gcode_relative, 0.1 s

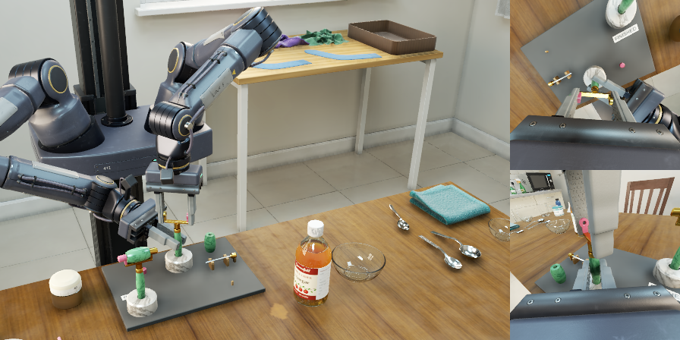R 501 -2 73, 78 57 -26, 59 -81 0, 16. L 502 -2 134, 0 0 -100, -53 -85 0, 54. Base. Camera 1553 -327 794, -81 39 -45, 43 90 2

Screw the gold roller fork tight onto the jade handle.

T1 G91 G1 X0.0 Y0.0 Z0.0 A0.0 B0.0 C0.0 S0.0
T2 G91 G1 X0.0 Y0.3 Z0.3 A0.0 B0.0 C-0.8 S68.8
